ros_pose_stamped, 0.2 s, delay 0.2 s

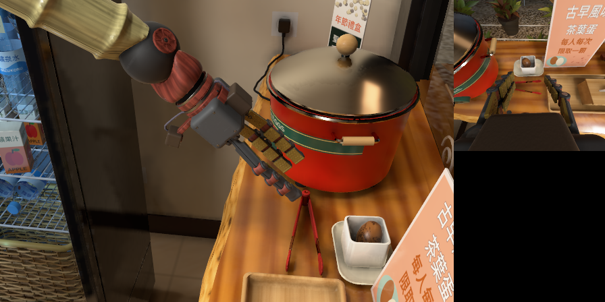R 332 -858 179, 6 -71 -70, -100 -9 0, 71. Camera -286 -849 649, 81 11 -57, 14 -99 0
pose: {position: {x: 0.3324, y: -0.8578, z: 0.1793}, orientation: {x: 0.681, y: -0.622, z: 0.283, w: 0.261}}
gripper: {position: 0.0711}

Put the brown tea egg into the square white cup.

pose: {position: {x: 0.3316, y: -0.8422, z: 0.1861}, orientation: {x: 0.682, y: -0.624, z: 0.279, w: 0.260}}
gripper: {position: 0.0800}
